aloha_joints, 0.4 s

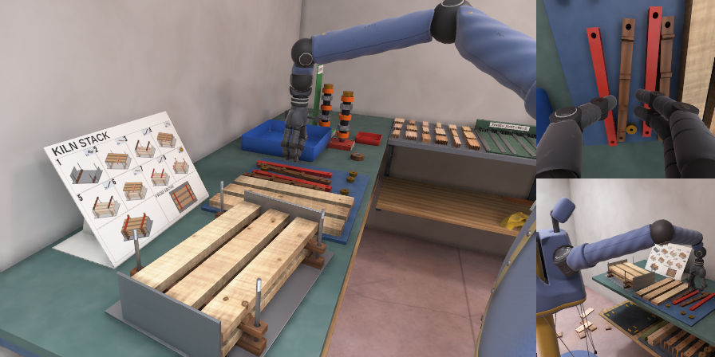R joints 119 42 -131 84 -71 23 31, 864 -438 950, 0 1 -100, -14 99 1, 29, tips 0 -26 177, 15 25 178, -15 25 178. Torso joints 624. Base. Camera 193 617 1372, 55 -74 -39, -79 -61 5
[2.072, 0.732, -2.286, 1.469, -1.237, 0.400, 0.536, 0.19, 0.000, -0.026, 0.177, 0.015, 0.025, 0.178, -0.015, 0.025, 0.178, 0.624, 0.000, 0.000, 0.000]

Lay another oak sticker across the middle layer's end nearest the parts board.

[2.063, 0.738, -2.285, 1.475, -1.230, 0.390, 0.539, 0.19, 0.000, -0.027, 0.177, 0.015, 0.025, 0.178, -0.015, 0.024, 0.178, 0.624, 0.000, 0.000, 0.000]
